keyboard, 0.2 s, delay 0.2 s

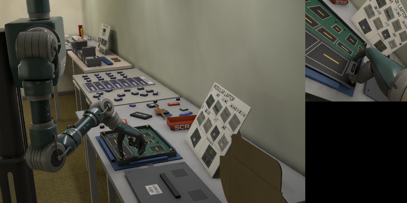R -114 662 1569, 2 100 -7, 94 0 33, 56, tips 15 11 124, 24 83 126, 7 81 125, -10 42 57, -22 42 51. Base. Camera 704, -1 28 96, 100 4 0

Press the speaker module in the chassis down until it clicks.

> d16 w4 i2 l2 x1 little 1 -3 3
